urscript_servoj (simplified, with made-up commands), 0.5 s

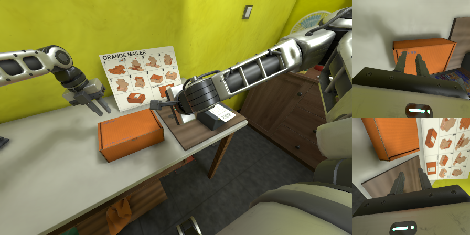R joints 118 52 -125 137 42 -64 5, 452 -170 160, 73 7 -68, 68 6 73, 36. L joints 100 12 -109 52 120 -75 23, 582 58 137, 0 -25 -97, -21 -95 24, 26. Torso joints 346. Base. Head -26 42. Camera 115 -36 446, 67 -32 -67, -43 -90 0
right: servoj([2.0575, 0.9086, -2.1795, 2.3855, 0.7319, -1.1195, 0.0830])
right: rq_move(170)
left: servoj([1.7492, 0.2150, -1.8995, 0.9077, 2.0952, -1.3042, 0.3948])
left: rq_move(196)
set_torso([0.346])
set_base([0.000, 0.000, 0.0000])
set_head([-0.4482, 0.7329])

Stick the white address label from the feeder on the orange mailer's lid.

right: servoj([1.9925, 1.5618, -2.1286, 2.4165, 0.7007, -0.8708, -0.5058])
left: servoj([1.7996, 0.1671, -1.9346, 1.0118, 2.0188, -1.3685, 0.2378])
set_torso([0.345])
set_base([0.000, 0.000, -0.0001])
